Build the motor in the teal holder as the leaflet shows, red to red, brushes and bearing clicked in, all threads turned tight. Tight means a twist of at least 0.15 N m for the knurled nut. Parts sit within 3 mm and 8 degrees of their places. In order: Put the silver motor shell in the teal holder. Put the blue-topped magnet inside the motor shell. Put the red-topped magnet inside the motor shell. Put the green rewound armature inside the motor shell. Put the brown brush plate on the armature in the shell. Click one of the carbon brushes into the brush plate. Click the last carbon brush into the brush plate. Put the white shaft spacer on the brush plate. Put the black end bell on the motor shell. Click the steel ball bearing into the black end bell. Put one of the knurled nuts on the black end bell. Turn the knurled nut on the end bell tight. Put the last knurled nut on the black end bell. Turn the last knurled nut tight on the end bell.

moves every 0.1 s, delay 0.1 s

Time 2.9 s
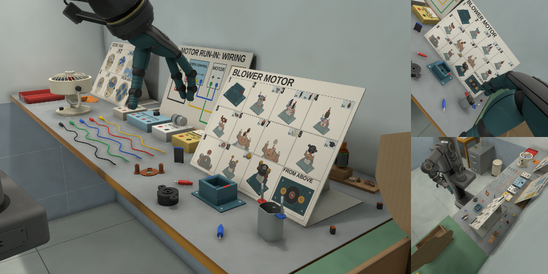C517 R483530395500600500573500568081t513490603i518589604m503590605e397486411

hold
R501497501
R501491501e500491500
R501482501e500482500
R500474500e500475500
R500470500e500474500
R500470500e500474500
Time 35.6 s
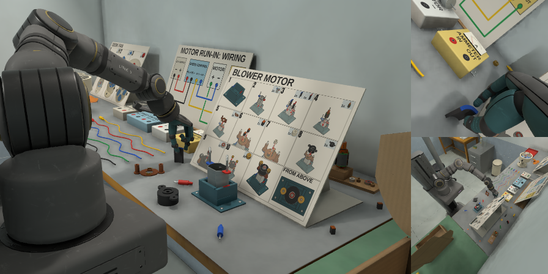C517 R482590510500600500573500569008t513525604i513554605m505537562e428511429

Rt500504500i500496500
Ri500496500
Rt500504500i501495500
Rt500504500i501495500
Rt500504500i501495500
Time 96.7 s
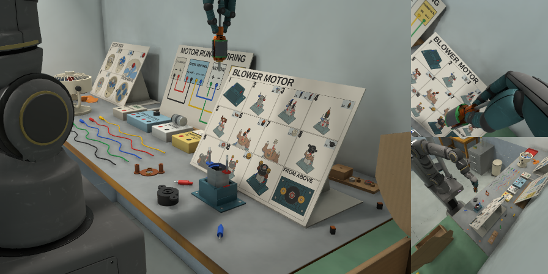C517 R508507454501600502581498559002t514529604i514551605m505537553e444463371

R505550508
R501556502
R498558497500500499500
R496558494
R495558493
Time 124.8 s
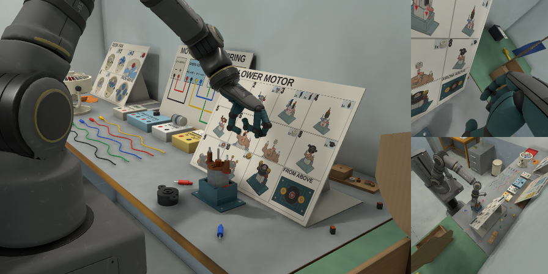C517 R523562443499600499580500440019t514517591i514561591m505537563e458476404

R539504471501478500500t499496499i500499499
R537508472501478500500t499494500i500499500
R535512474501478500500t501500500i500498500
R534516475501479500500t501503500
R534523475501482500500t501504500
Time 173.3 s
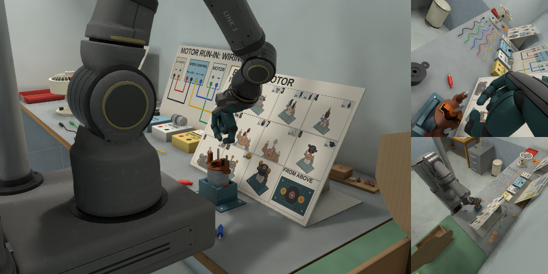C517 R509568456500600500453500588004t515527591i515552592m505537562e483466399

hold
B500499500
B502491500
B505477500
R503499498500500500500 B509462500
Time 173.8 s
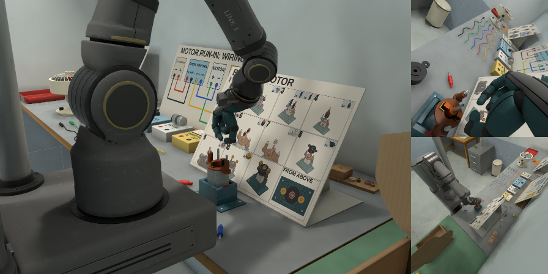C517 R511568455500600500453500588005t515527591i515552592m505537563e484466398

B511452500
R502500499 B512448500
B511451501
B509460501
B506475500
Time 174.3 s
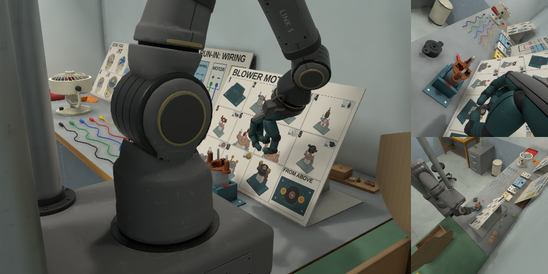C517 R531568437500600500453500588005t515527591i515552592m505537563e502466382

hold
hold
hold
hold
hold
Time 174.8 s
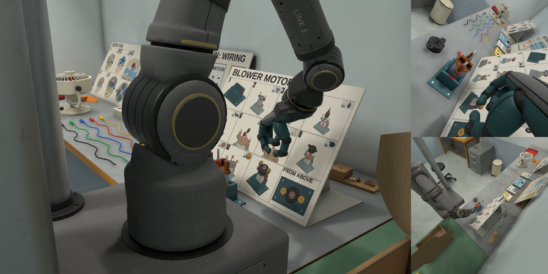C517 R534568435500600500453500588005t515527591i515552592m505537563e507466377

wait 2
Rt500499502i499502503
Rt500491509i498511510
Rt500479514i497525513
Rt500471511i498529508
Rt498472504i500522502
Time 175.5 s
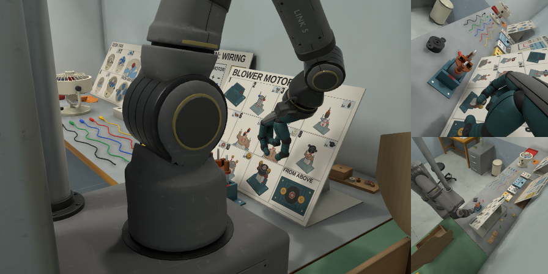C517 R534568435500600500453500588020t515518600i513565603m505537563e507466377

Ri501513498
hold
hold
hold
Ri500503499
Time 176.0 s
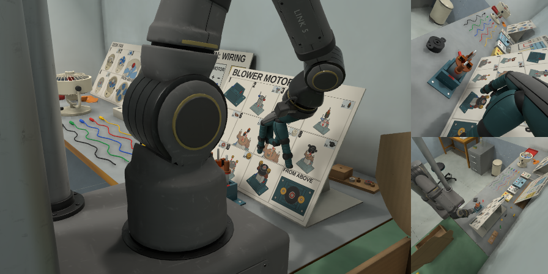C517 R534568435500600500453500588059t513490603i513586605m505537563e507466377

hold
hold
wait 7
R508492494498505500500t500504501i500499501
R515485487496511500500t500511501i500493501
R523476481494516500500t500515501i500489501
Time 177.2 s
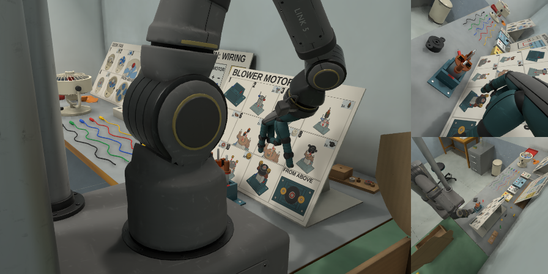C517 R535567434500600499455501589057t513492604i513587605m505537563e507466377

R528472477492519500500t500513500i500487500
R531469475491521500500t500511500i500488500
R532469474491522500500t500512500i500488500
R532470475491522501500t500513500i500488500
R532471477492522502500t500511500i500488500
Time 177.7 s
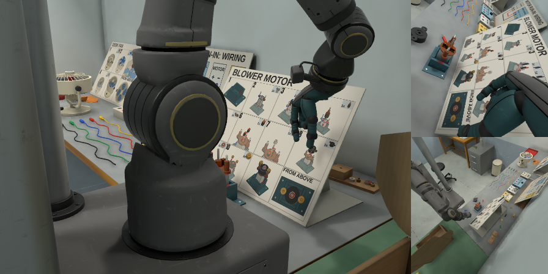C517 R547555423498599487483512598026t513513605i513567605m505537563e499464371

R533476481492522503500t500508500i500495500
R535481487492522503500t500503500i500495500
R542488495494522501500t500499500i500498500
R550494503498521499500t500504499i500493499m500500499
R553503512500519498500t500502500i500498500m501500500
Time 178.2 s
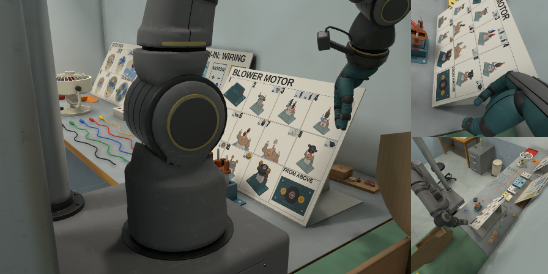C517 R562546417489597479515522596014t513521605i513557605m505537562e500464370

R553511520501518497500t500504499i500496499m500500499
R551517527501517496500t499500500i500502500m500500501
R549520530502516496500
R545524533505513499500
R541528535508510502500t500499500
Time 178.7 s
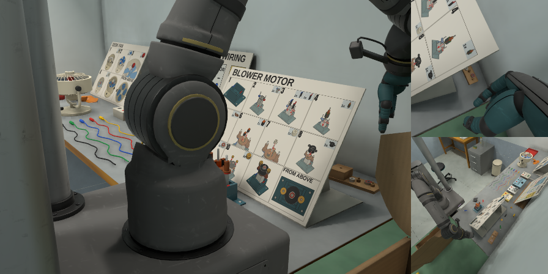C517 R584551426487598483541520589010t513523604i513556605m505536563e515469379

R535532537512504507500
R529535538515500510500
R524537539517497512500
R520538540518496513500
R515537539518495514500
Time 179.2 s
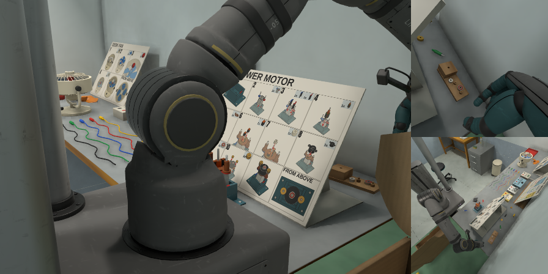C517 R598565443474597501542510590011t512523604i513556605m505537563e535484386

R510536537518496514500
R503536538515501514500
R497536539511507513500
R492534537508511512500
R489530532506511510500
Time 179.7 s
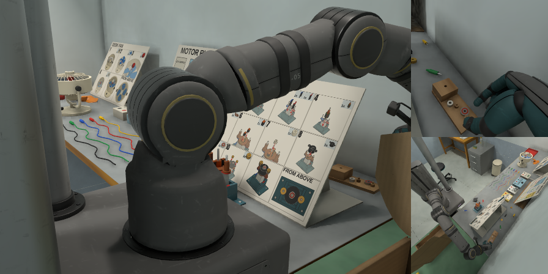C517 R600581460455587521542500591011t512523604i513556605m505537563e549509390

R489523525505510509500
R490517519504507507500
R493510511
hold
R499501501501501500500
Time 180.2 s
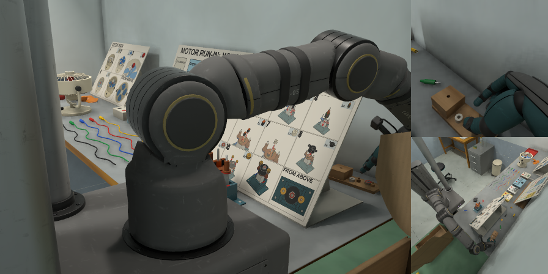C517 R596589469448580531552500585011t512523604i513556605m505537563e549518393

hold
hold
R496504503
R491509506
R488513508
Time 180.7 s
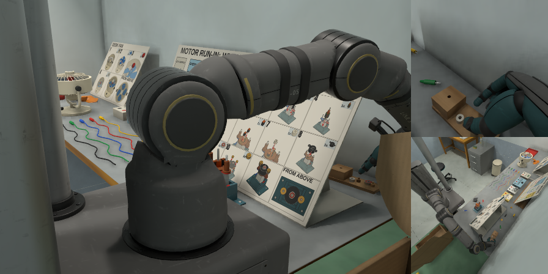C517 R595590470449580532553500585011t512523604i513556605m505537563e549518393

R488514507
R492513505
R495511502
R498507500
hold
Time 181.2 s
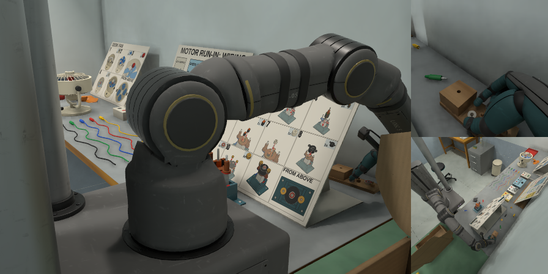C517 R591596473449580532553500585011t512523604i513556605m505537563e549519395

R500501500
hold
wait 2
R501500499
R501501499
R500502499
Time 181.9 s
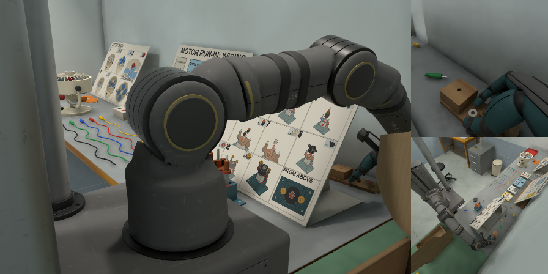C517 R591596473449580532553500585011t512523604i513556605m505537563e549520395

R500502500
R500502500
R500502500
hold
hold
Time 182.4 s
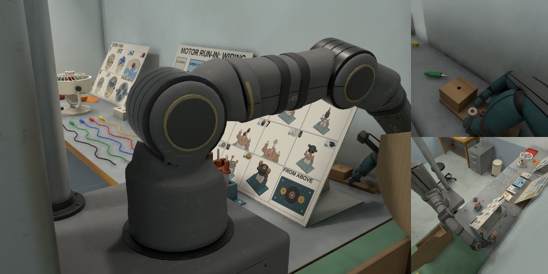C517 R591597473449580532553500585011t512523604i513556605m505537563e549521395

Rt500504500i499496500
hold
Rt500504500i500496500
R500502499t500499500i500495500
Ri500495500
Ri501494500
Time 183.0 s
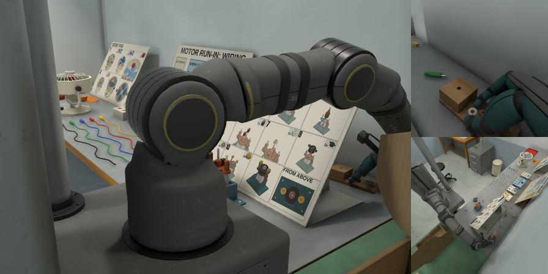C517 R591597473449580532553499585007t513525605i513553606m505537563e549521395

R499502499499500500500i501493500
Ri501493499
Ri500492499
Rt500504499i500494498m500500499
Rt501509498i501492497m500500497
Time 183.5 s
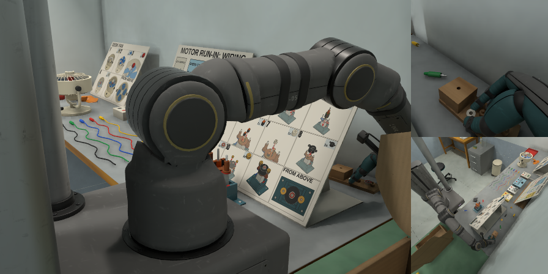C517 R591597473449580532553500585006t512523604i514546606m505537563e549521395

Rt501513497i502489495
Ri502490496m500500497
Ri502490496m500500497
hold
Rm500500497
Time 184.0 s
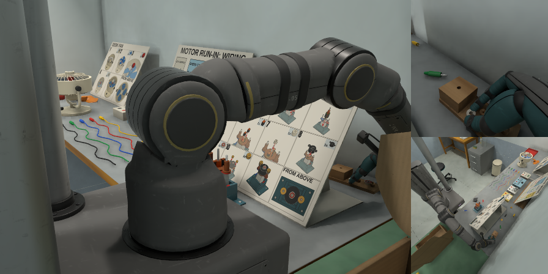C517 R591597473449580532553500585003t512525604i514545605m505537559e549521395

R500497500
R501489499
R503482498t501509498i501491497m500500498
R508478495t501506498i500495498m500500498
R508483494t502505499i500495499m500501499
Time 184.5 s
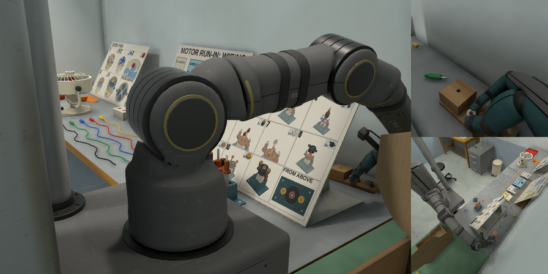C517 R591595472449580532553500585003t512525604i514545605m505537556e549519395

hold
R502496498i501494498m500500501
R501498499
hold
hold
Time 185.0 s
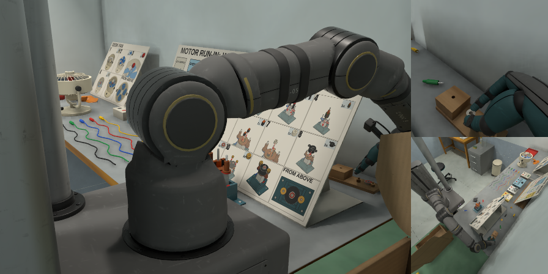C517 R593590471449580532553500585004t513525604i514545606m505537555e549517394

hold
R503492493498497499500
R506484486496494497500
R509474477493491495500
R510469472492488494500
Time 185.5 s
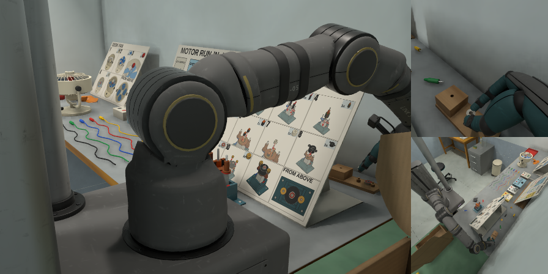C517 R595587468449582527549501587004t513525604i514545606m505537555e549516393

R510465468491486494500
R508465466491486493500t500507498i501494498
R503465465491489492500t500508498i501493497
R499465464491494490500t500509498i501492497m500500499
R493466464491500488500t501509497i502491496m500501498
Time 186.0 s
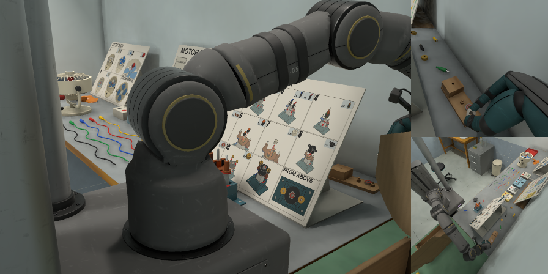C517 R598573454456589508534509594003t512525604i514545605m505537555e547506391

R489467463492506487500t501511497i502490496e465439487
R484469463492509486500i502489496
R482470463492510487500m500500499
R482473467492509489500t502511497
R484477471493508490500
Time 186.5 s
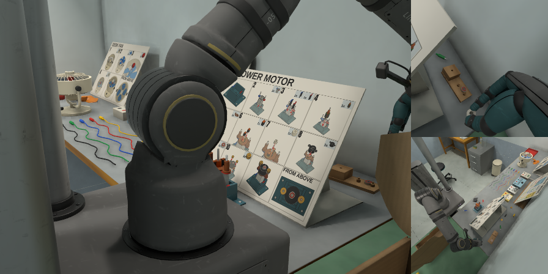C517 R593560438475597500545512589003t512526604i514545606m505538553e533482385

R488482478494506492500
R491486483495504494500
R495492490t502509498i501491497
R498496495498501499500t502506499i500494498
R500499499t502504499i500495498m500500501
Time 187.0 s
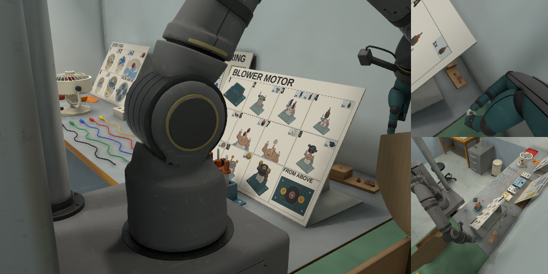C517 R589553429484599494552513584003t512526604i514546606m505538553e520472380

Ri501495498m500499502
hold
Rm500499502 B499500500
B491501500
B477503500
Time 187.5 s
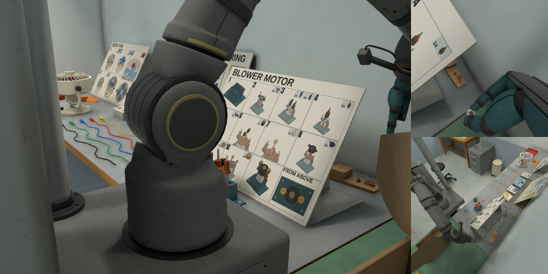C517 R589553429484599494553514584004t513525604i514546605m505537555e520471380

B461505500
B451507499
B446507499
B449507500
B457506500
